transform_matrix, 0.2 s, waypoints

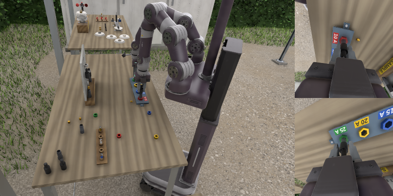R 449 -133 82, 0 -1 -100, -42 91 -1, 34. L 311 66 91, 1 0 -100, 81 59 1, 23. Base. Camera -90 1066 815, 27 -76 -59, -92 -38 8
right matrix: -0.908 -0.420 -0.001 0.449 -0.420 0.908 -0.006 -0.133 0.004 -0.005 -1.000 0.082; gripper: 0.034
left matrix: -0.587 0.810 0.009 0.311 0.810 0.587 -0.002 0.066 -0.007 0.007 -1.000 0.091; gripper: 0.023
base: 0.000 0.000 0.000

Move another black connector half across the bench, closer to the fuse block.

right matrix: -0.721 -0.692 -0.008 0.449 -0.692 0.721 -0.002 -0.132 0.008 0.004 -1.000 0.082; gripper: 0.035
left matrix: -0.587 0.810 0.008 0.311 0.810 0.587 0.000 0.066 -0.004 0.006 -1.000 0.093; gripper: 0.001
